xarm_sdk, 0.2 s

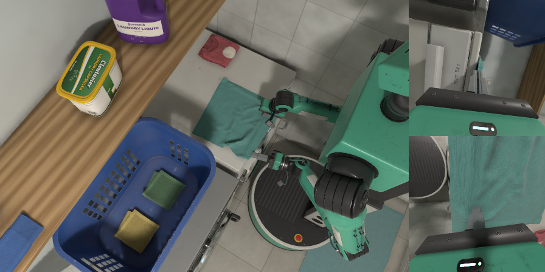R 390 -115 16, 28 -2 -96, 94 23 27, 0. L 343 84 6, 98 20 -7, 7 1 100, 2. Base. Camera 293 577 1403, 19 -31 -93, -87 -49 -2
right.set_servo_cartesian([389.6, -115.3, 15.7, 164.3, 4.5, 102.3])
right.set_gripper_position(0)
left.set_servo_cartesian([342.6, 84.4, 5.8, 94.2, -0.1, 101.4])
left.set_gripper_position(14)
base.move(0.0, 0.0, 0.0)

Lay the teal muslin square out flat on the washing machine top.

right.set_servo_cartesian([389.3, -116.0, 13.3, 164.4, 4.7, 102.4])
left.set_servo_cartesian([334.2, 83.4, 4.2, 94.0, -0.7, 100.9])
left.set_gripper_position(0)
base.move(0.0, -0.1, 0.0)
